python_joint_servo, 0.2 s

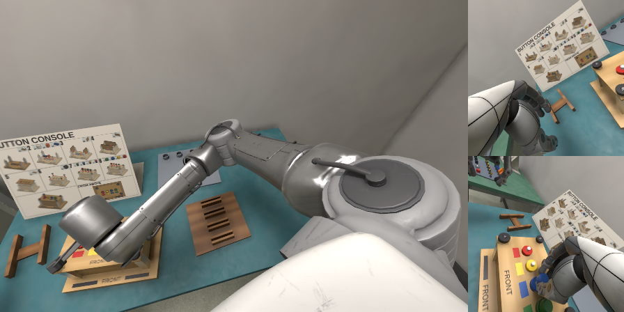R joints 62 21 -84 117 24 -91 93, 508 104 960, 0 0 -100, 97 26 0, 14, tips 16 35 134, 26 65 135, 6 66 135, -11 47 60. L joints 14 75 -27 122 51 -55 34, 566 402 992, 0 0 -100, -97 26 0, 44, tips 14 -20 134, 25 -80 135, 6 -81 135, -10 -43 71. Torso joints 818. Base. Head -38 47. Camera 118 -46 1516, 53 -42 -73, -62 -79 0
right.servo_j([1.090, 0.364, -1.468, 2.042, 0.421, -1.587, 1.624])
right.gripper.move(0.014)
right.move_thumb(0.016, 0.035, 0.134)
right.move_index(0.026, 0.065, 0.135)
right.move_middle(0.006, 0.066, 0.135)
right.move_ring(-0.011, 0.047, 0.060)
left.servo_j([0.251, 1.303, -0.478, 2.137, 0.888, -0.956, 0.600])
left.gripper.move(0.044)
left.move_thumb(0.014, -0.020, 0.134)
left.move_index(0.025, -0.080, 0.135)
left.move_middle(0.006, -0.081, 0.135)
left.move_ring(-0.010, -0.043, 0.071)
torso.move(0.818)
base.move(0.000, 0.000, 0.000)
head.move(-0.665, 0.821)

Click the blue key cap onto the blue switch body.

right.servo_j([1.080, 0.369, -1.475, 2.042, 0.404, -1.577, 1.626])
right.gripper.move(0.000)
right.move_thumb(0.017, 0.054, 0.128)
right.move_index(0.024, 0.056, 0.132)
right.move_middle(0.006, 0.056, 0.131)
head.move(-0.662, 0.821)
